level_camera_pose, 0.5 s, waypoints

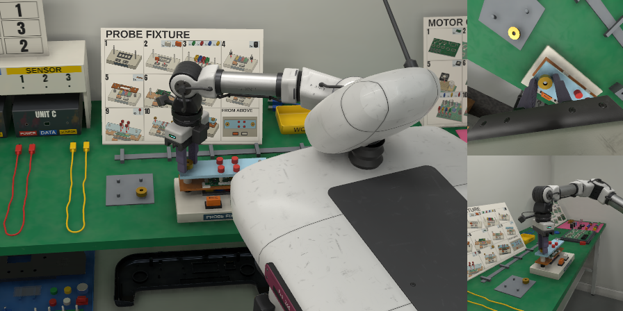R -73 1093 1443, 0 100 0, 54 0 84, 32. Camera 1205, 2 60 80, 100 -3 0
R482773611500600500554500584032

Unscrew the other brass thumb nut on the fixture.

R482773611500600500554500584023
